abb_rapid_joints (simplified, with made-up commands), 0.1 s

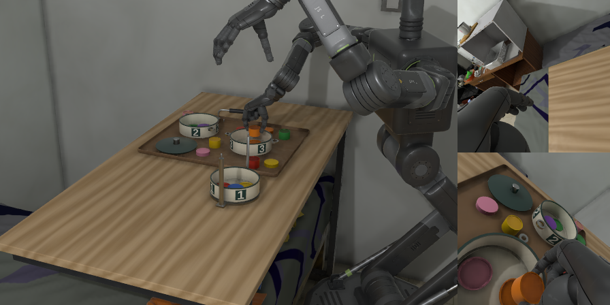R joints 90 67 -113 128 34 -76 103, 412 -309 66, 1 0 -100, 88 -47 1, 23, tips 15 20 124, 15 71 125, 7 45 63, -10 42 56, -22 42 51. L joints 107 44 -49 79 68 -109 25, 525 318 493, 0 0 -100, -100 0 0, 96, tips 15 12 123, 21 -106 124, 4 -106 125, -13 -107 122, -28 -104 102. Torso joints 282. Base. Camera 672 1602 832, -8 -91 -41, -100 9 1
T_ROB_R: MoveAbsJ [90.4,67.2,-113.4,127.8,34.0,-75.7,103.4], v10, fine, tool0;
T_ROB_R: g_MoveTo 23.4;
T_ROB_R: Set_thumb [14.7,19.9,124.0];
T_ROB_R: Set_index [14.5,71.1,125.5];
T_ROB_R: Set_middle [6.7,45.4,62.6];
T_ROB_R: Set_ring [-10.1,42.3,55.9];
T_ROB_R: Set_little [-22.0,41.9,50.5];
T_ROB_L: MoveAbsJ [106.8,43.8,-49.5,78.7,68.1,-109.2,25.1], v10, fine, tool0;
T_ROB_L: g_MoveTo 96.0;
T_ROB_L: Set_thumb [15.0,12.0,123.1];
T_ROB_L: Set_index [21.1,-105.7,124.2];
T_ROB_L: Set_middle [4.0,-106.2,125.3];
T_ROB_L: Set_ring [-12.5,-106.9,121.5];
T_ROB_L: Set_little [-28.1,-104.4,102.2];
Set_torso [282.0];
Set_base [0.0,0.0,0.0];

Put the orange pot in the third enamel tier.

T_ROB_R: MoveAbsJ [87.2,66.1,-114.1,126.1,30.4,-74.0,105.8], v150, fine, tool0;
T_ROB_R: g_MoveTo 8.3;
T_ROB_R: Set_thumb [15.8,33.7,121.4];
T_ROB_R: Set_index [16.5,56.3,122.3];
T_ROB_R: Set_middle [6.7,45.4,62.5];
T_ROB_R: Set_ring [-10.5,41.8,56.6];
T_ROB_R: Set_little [-21.6,41.9,50.4];
